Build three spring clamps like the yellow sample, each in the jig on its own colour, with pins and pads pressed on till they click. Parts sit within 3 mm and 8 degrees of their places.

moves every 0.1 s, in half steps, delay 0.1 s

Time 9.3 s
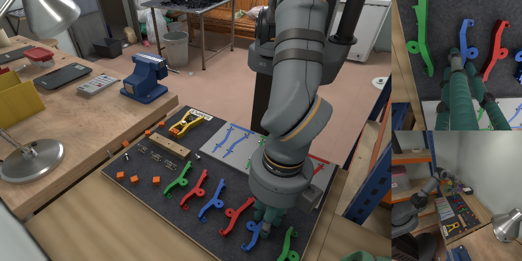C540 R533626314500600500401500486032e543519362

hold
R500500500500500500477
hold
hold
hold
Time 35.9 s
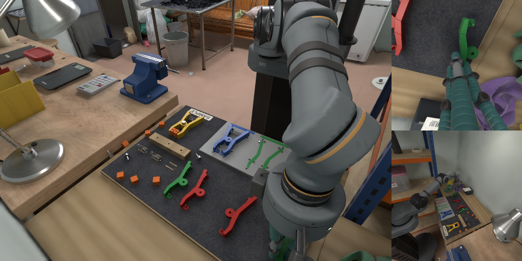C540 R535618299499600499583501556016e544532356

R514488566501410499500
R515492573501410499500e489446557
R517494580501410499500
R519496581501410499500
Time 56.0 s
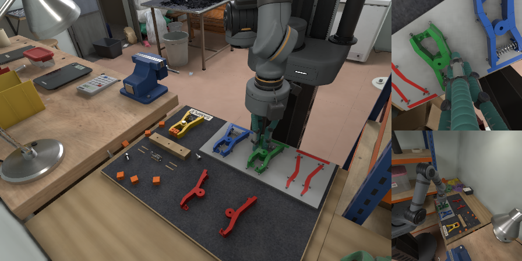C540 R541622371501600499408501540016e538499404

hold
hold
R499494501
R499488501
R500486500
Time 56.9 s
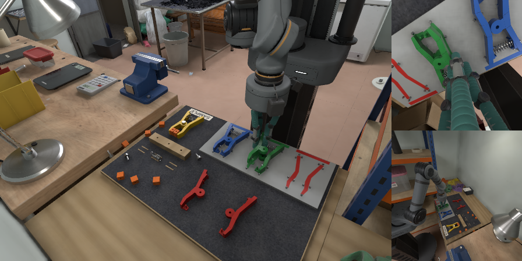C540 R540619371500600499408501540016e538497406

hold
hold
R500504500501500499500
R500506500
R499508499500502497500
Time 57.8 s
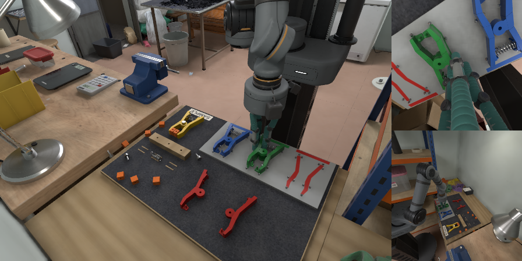C540 R540621371502600500409502541016e538499404

R499510501
R499510501
R500508500
hold
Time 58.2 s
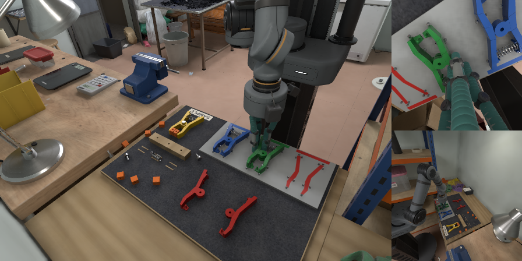C540 R540623371502600500409502541016e538500403

R500502500
hold
hold
R500500500500500500510
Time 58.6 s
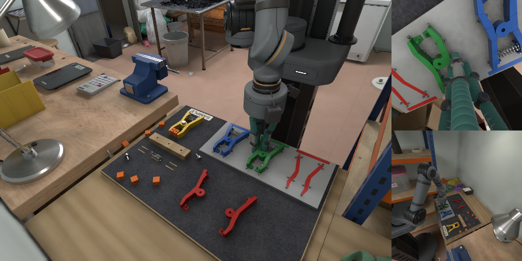C540 R540624371502600499409502541016e538500402

R500500500500500500509
hold
hold
hold
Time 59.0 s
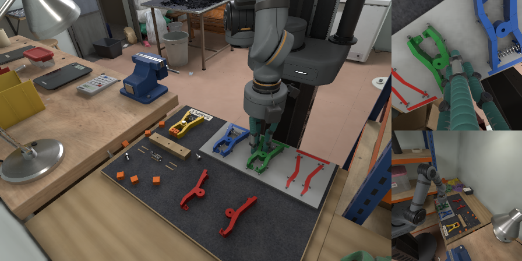C540 R540624371502600499409502541025e538500402

hold
R500486500
R500472500
R500464500
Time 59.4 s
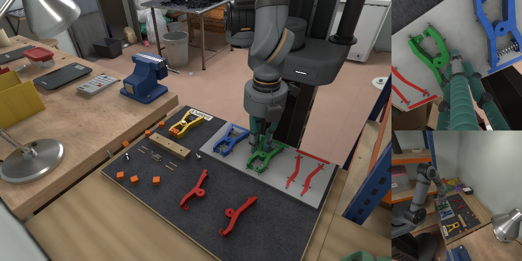C540 R540622371502600499409502541025e538500403

R498462496501496501500
R488470468501486501500
R478484435500472500507
R467496408500466500500
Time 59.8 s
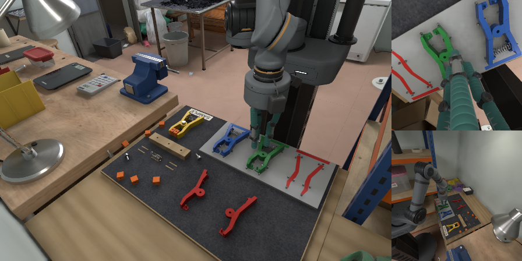C540 R539615366501600500406501534025e537496406

R460500392499466501500
R458502385499468501500
R458506382499468501500
R458512388497468503500
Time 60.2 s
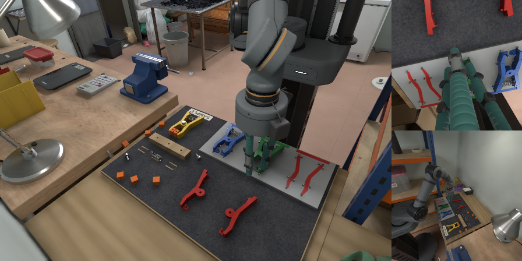C540 R530614343501600500400501509032e534504391

R463518400497470503500
R472522424497476503500
R482524451497484503500
R492514476496492502500
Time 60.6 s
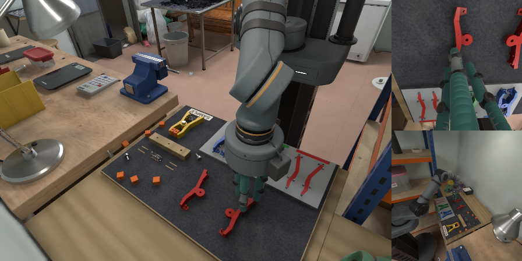C540 R522619323500600501401500488032e532518374

R497504492
hold
hold
R500510500500500500500
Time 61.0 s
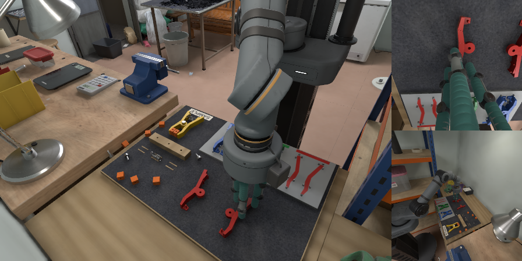C540 R522620322500600499401500487032e531518373

R500518500
R500524500
R501524501
R500518500
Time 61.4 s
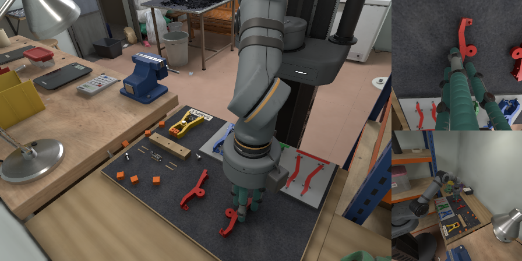C540 R522624322500600500401500487032e531520372

R500508500
R500502500
hold
R500500500500500500477
hold
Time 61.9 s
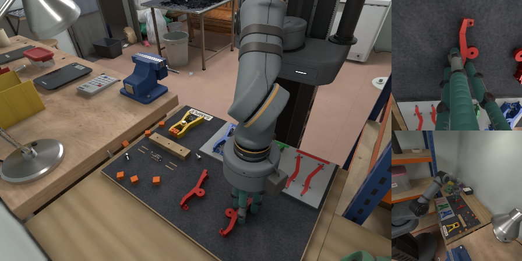C540 R522625322500600500401500487031e531521372

hold
hold
hold
hold
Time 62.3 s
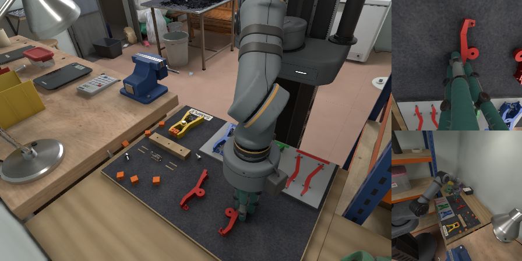C540 R522625322500600500401500487017e531521372

hold
hold
hold
hold
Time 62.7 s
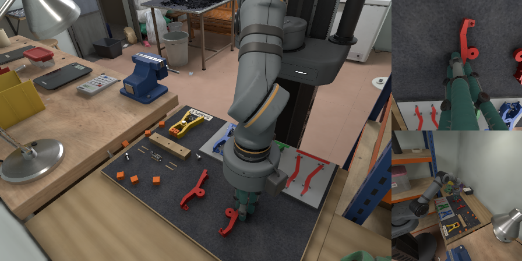C540 R522626322500600500401500487016e531521372

R500490500
R500480500
R500472500
R504470501
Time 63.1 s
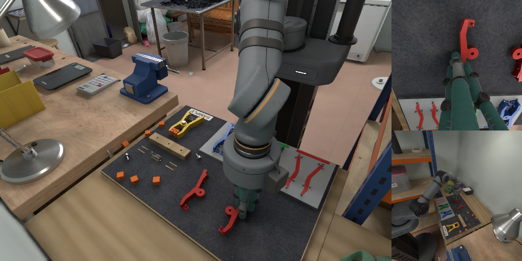C540 R522623322500600499401500487016e531520372

R525470511
R550472526
R574478537
R587486543
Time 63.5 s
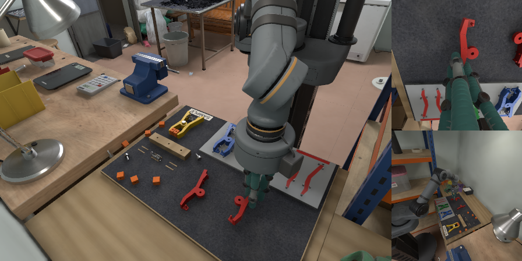C540 R529616326500600499401500487016e535514376

R598494547e547474531
R601498550
R601502552
R599504551
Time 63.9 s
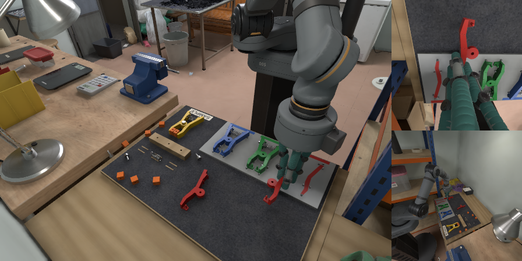C540 R551615336499600499401499487016e545507383

R592510544
R577516537
R552524525
R529526515
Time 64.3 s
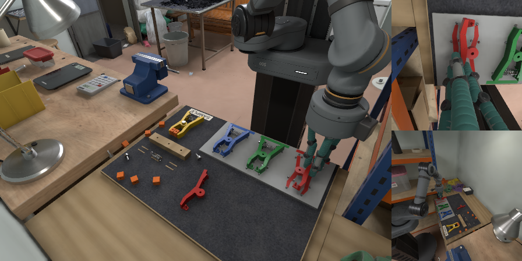C540 R570618345500600499401500487016e556504387

R512516508
hold
R500500500
hold
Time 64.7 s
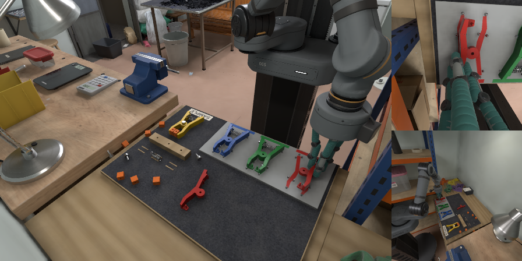C540 R572621347500600500401500487016e558506386

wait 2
R499502499
R499506499500498500500
R499510499500496500500
R500510500
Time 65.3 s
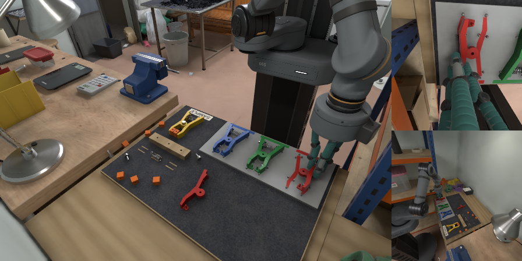C540 R572622346500600500401500486016e558506386

R500508500
R500508500
R500506500
hold
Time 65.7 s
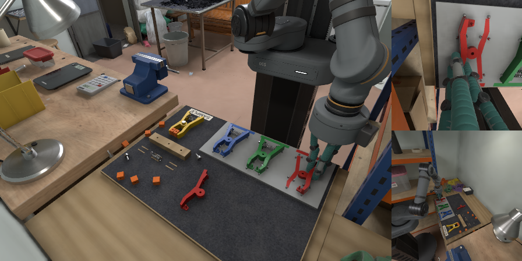C540 R572624346500600500401500485016e559508385

hold
R500500500500500500510
R500500500500500500509
hold
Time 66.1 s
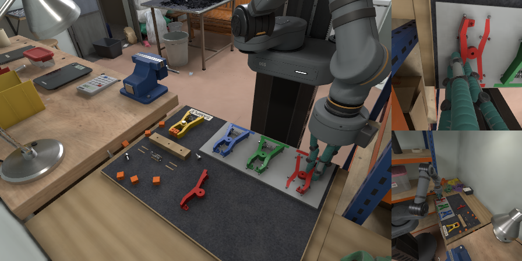C540 R572624346500600500401500485018e559508385

hold
hold
hold
R500488500
R500472500
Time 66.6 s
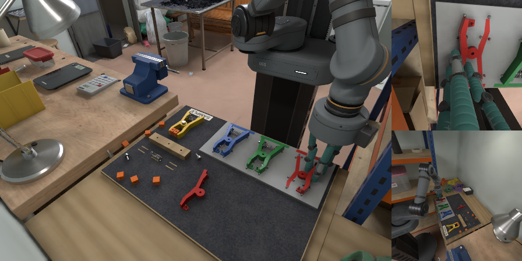C540 R572624346500600500401500485025e559507385

R500462500
R497462500500504500500
R480474504500524500500
R455486511500544500503
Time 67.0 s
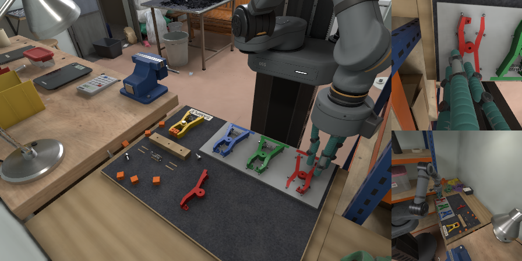C540 R572617346500600499401500486025e558504388

R423496517503556500500
R401498521501560499500
R389498525500558500500
R385498529501556501500
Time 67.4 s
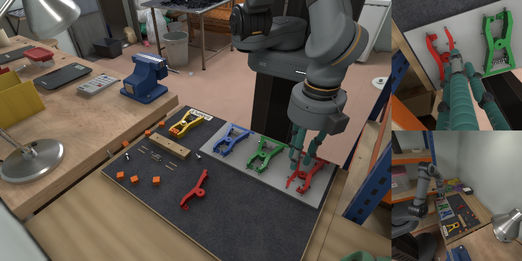C540 R553615350501600500405501531028e544501394

R384500528501554501500
R383502526499554501500
R380502527499552501500
R383500526501550501500e436510526
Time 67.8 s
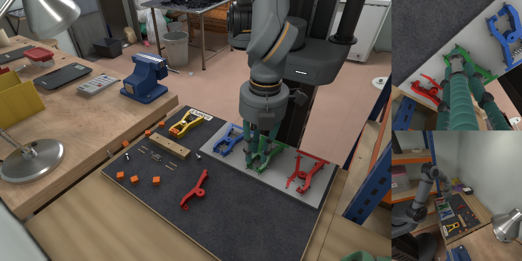C540 R531615356501600499422501563028e534500398

R381502525501550501500
R383504526500550503500
R383506526500550503500
R383506526499550501500
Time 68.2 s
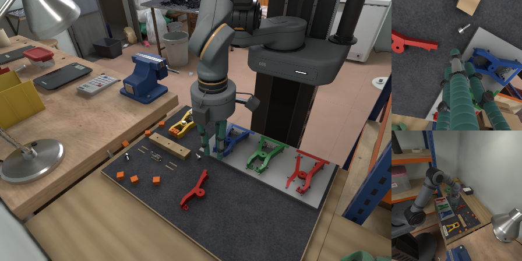C540 R505615362501600500452500588028e519503403

R381506525499552501500
R383508526501554501500
R394510523501552501500
R408512519500548503500
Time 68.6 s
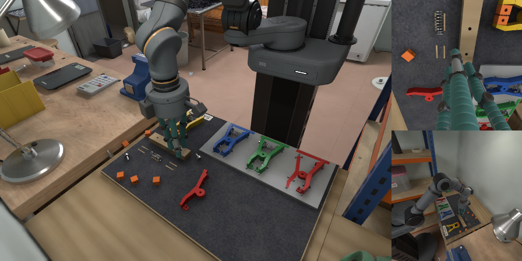C540 R475617369501600500495500600028e502509407

R430516515500538503500
R454516510500526503500
R478510504500512503500
hold
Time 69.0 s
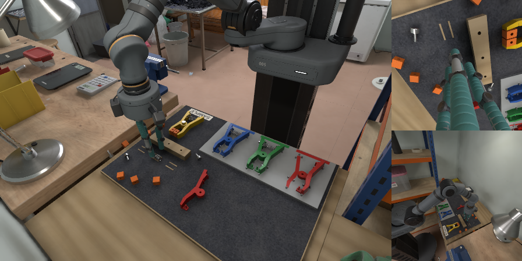C540 R462620372501600500520500598028e496514407

R499498499499500501500
hold
R500502500499498501500
R501504499500484500500
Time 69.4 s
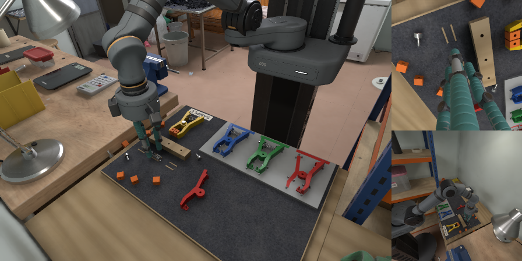C540 R461620372500600500521500598028e495514407

R501508499500472500500
R501518499500480500500
R501526501
R501522501
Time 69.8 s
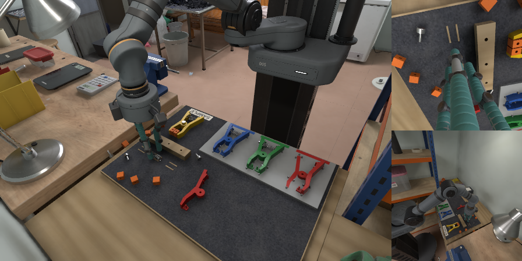C540 R462622371499600499508501600028e495515407

R500510500
hold
hold
R500500500500500500481
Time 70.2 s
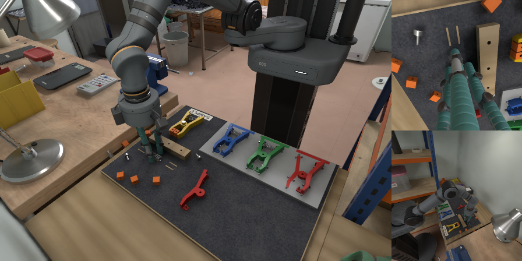C540 R462625372500600500508501600028e494516406

hold
hold
hold
hold
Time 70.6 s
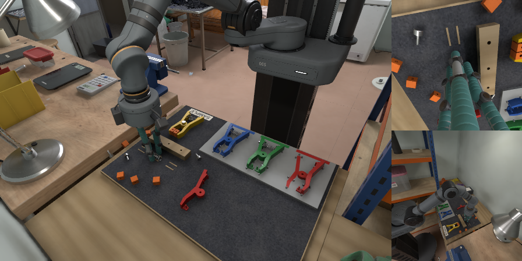C540 R462625372500600500508501600019e494516406

hold
hold
hold
hold
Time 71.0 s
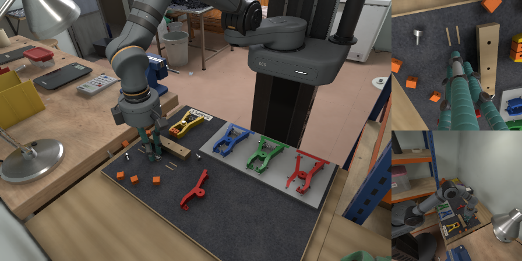C540 R462625372500600500508501600019e494516406

hold
R500486500
R504472498
R524466497
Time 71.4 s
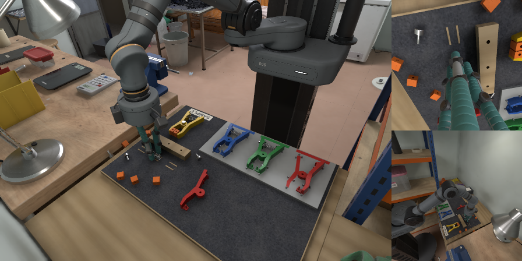C540 R462623372500600499508501600018e495516406

R549468493
R580472488500502500500
R604480486
R618486485501502499500e564468498
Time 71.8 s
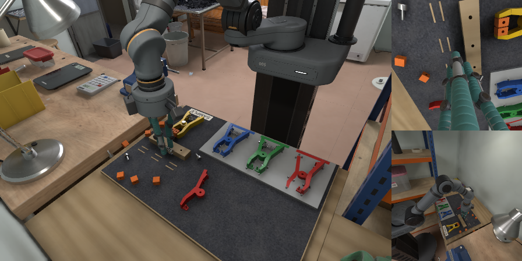C540 R475617370499600499508501600018e502508407

R626488482501502499500e568472496
R631490483501502499500
R632494481501502499500
R632496481501502499500
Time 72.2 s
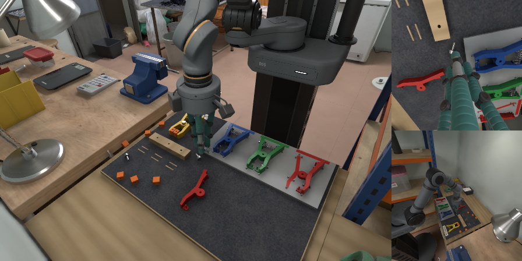C540 R503614366499600499510501600018e517501406

R631498483500502497500
R632500481500502497500
R629502481501502499500
R631504480501502499500
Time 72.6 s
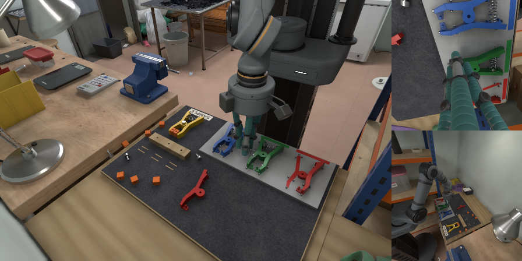C540 R532614361499600499511501599018e533498403

R629506481500504497500
R624508485
R610512485
R580520488
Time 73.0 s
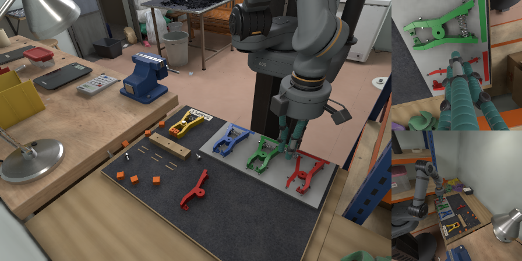C540 R562616357500600499513501599018e552498395

R548524492e526518486
R520516496499502499500
hold
R500500500
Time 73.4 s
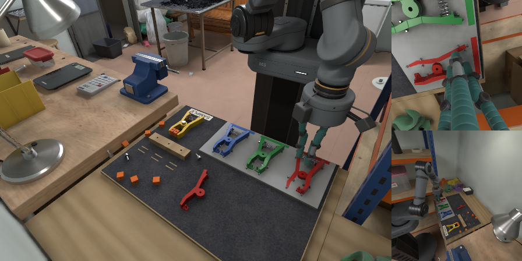C540 R568620356500600499514501599018e556501393

hold
hold
R500502500
R500506500
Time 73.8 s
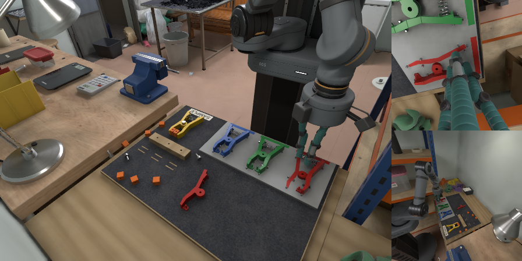C540 R569620356500600499514501599018e556501393

R500508500
R500510500
R499510501
R500510500
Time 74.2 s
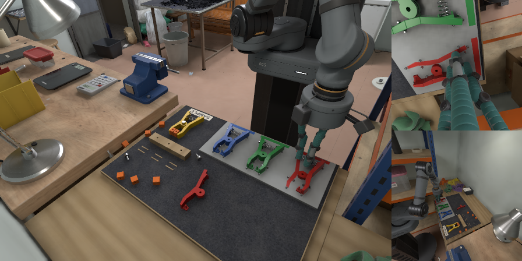C540 R569622356500600499514501599018e556502392

R500510500
R500510500
R501506499
R504502496
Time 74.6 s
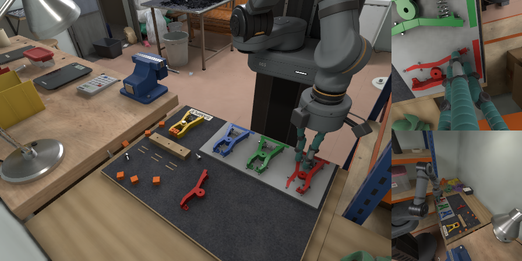C540 R569624356500600499514501599018e557503391

hold
hold
hold
R501500499500500500510
R501500499500500500507
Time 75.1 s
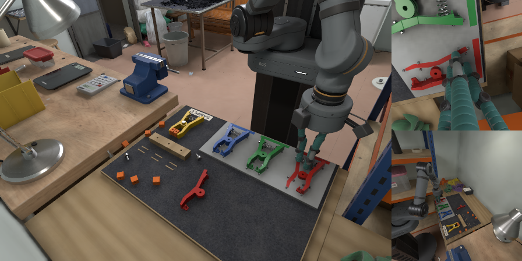C540 R569624356500600499514501599018e557503390

hold
R500500500
hold
hold
R500486500
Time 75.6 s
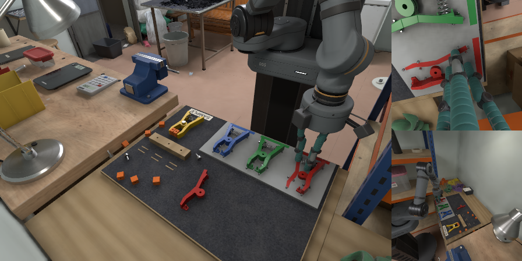C540 R569624356500600499514501599026e557503390

R500472500
R500462500
R496462499500496500500
R474472496500478500500
